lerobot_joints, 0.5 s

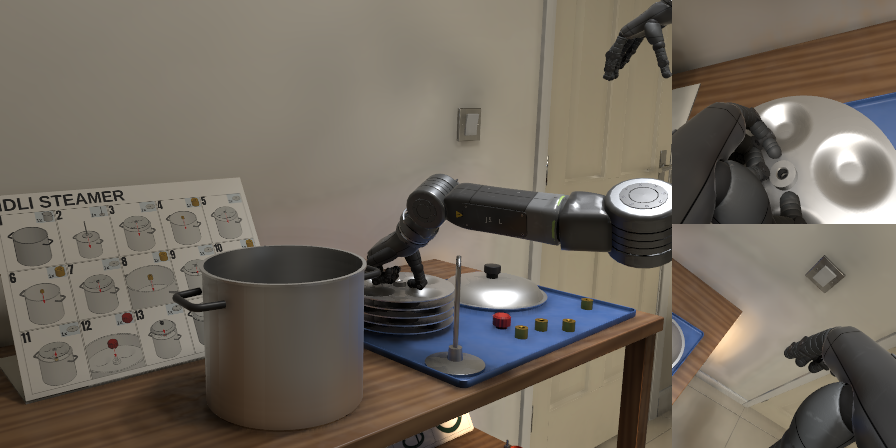R joints 116 4 -61 82 72 -115 70, 434 40 460, 0 0 -100, 100 0 0, 96, tips 15 -12 123, 21 106 124, 4 106 125, -13 107 122, -28 104 102. L joints 55 56 -37 50 81 -56 1, 593 537 70, 9 -33 -94, -96 -26 0, 20, tips 17 -23 106, 17 -71 107, 6 -43 74, -10 -40 66, -22 -39 59. Torso joints 317. Base. Camera -234 1372 403, 76 -63 -18, -64 -77 0
{"right_j1.pos": 115.7, "right_j2.pos": 4.4, "right_j3.pos": -61.1, "right_j4.pos": 81.6, "right_j5.pos": 71.8, "right_j6.pos": -114.9, "right_j7.pos": 70.0, "right_grip.pos": 100, "right_thumb_x.pos": 14.9, "right_thumb_y.pos": -12.0, "right_thumb_z.pos": 123.1, "right_index_x.pos": 21.1, "right_index_y.pos": 105.6, "right_index_z.pos": 124.2, "right_middle_x.pos": 3.9, "right_middle_y.pos": 106.3, "right_middle_z.pos": 125.3, "right_ring_x.pos": -12.5, "right_ring_y.pos": 106.7, "right_ring_z.pos": 121.6, "right_little_x.pos": -28.1, "right_little_y.pos": 104.4, "right_little_z.pos": 102.2, "left_j1.pos": 54.9, "left_j2.pos": 55.6, "left_j3.pos": -37.1, "left_j4.pos": 50.1, "left_j5.pos": 80.8, "left_j6.pos": -55.8, "left_j7.pos": 0.9, "left_grip.pos": 20, "left_thumb_x.pos": 16.9, "left_thumb_y.pos": -22.7, "left_thumb_z.pos": 106.1, "left_index_x.pos": 17.0, "left_index_y.pos": -71.4, "left_index_z.pos": 107.5, "left_middle_x.pos": 6.5, "left_middle_y.pos": -43.1, "left_middle_z.pos": 74.2, "left_ring_x.pos": -9.8, "left_ring_y.pos": -39.8, "left_ring_z.pos": 66.4, "left_little_x.pos": -21.5, "left_little_y.pos": -39.4, "left_little_z.pos": 59.2, "t1.pos": 316.9, "forward.pos": 0.0, "left.pos": 0.0, "turn_left.pos": 0.0}

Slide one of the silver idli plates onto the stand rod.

{"right_j1.pos": 115.7, "right_j2.pos": 4.2, "right_j3.pos": -61.2, "right_j4.pos": 81.3, "right_j5.pos": 71.7, "right_j6.pos": -114.8, "right_j7.pos": 69.8, "right_grip.pos": 100, "right_thumb_x.pos": 14.9, "right_thumb_y.pos": -12.0, "right_thumb_z.pos": 123.1, "right_index_x.pos": 21.1, "right_index_y.pos": 105.6, "right_index_z.pos": 124.3, "right_middle_x.pos": 3.9, "right_middle_y.pos": 106.3, "right_middle_z.pos": 125.3, "right_ring_x.pos": -12.6, "right_ring_y.pos": 106.7, "right_ring_z.pos": 121.6, "right_little_x.pos": -28.2, "right_little_y.pos": 104.3, "right_little_z.pos": 102.2, "left_j1.pos": 54.7, "left_j2.pos": 55.4, "left_j3.pos": -37.0, "left_j4.pos": 49.6, "left_j5.pos": 81.0, "left_j6.pos": -55.5, "left_j7.pos": 0.1, "left_grip.pos": 2, "left_thumb_x.pos": 17.1, "left_thumb_y.pos": -34.8, "left_thumb_z.pos": 106.0, "left_index_x.pos": 18.0, "left_index_y.pos": -61.1, "left_index_z.pos": 107.5, "left_middle_x.pos": 6.5, "left_middle_y.pos": -43.1, "left_middle_z.pos": 74.3, "left_ring_x.pos": -9.8, "left_ring_y.pos": -39.8, "left_ring_z.pos": 66.4, "left_little_x.pos": -21.3, "left_little_y.pos": -39.4, "left_little_z.pos": 58.6, "t1.pos": 316.7, "forward.pos": 0.0, "left.pos": -0.1, "turn_left.pos": 0.0}
